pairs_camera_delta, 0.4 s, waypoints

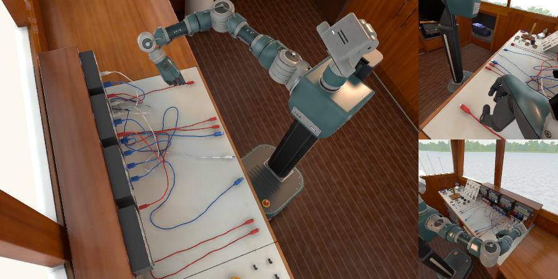R -126 -269 1346, 29 23 93, 52 78 -36, 12, tips 17 28 107, 18 66 108, 6 44 75, -10 40 66, -22 39 60. Base. Camera 1985, 8 -46 -89

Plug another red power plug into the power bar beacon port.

position x=+10 y=-17 z=+58 rotation rx=+0.1 ry=+12.3 rz=+9.5 grip=+1 thumb thumb_x=+0 thumb_y=-1 thumb_z=+0 index index_x=+0 index_y=+0 index_z=+0 middle middle_x=+0 middle_y=+0 middle_z=+0 ring ring_x=+0 ring_y=+0 ring_z=+0 little little_x=+0 little_y=+0 little_z=+0 | base forward=+0 left=+0 turn_left=+0.0
